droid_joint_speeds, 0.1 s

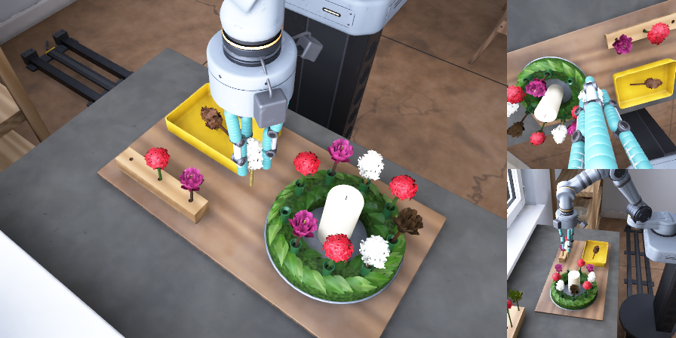R joints -9 -18 27 92 -20 72 -19, 557 198 186, 0 1 -100, 42 -91 -1, 26. Torso joints 746. Camera 868 420 681, -48 -34 -81, -59 81 1

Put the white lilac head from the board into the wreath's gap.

[-0.28, -0.08, 0.14, -0.17, -0.06, 0.00, 0.26, 0.82, 0.000]
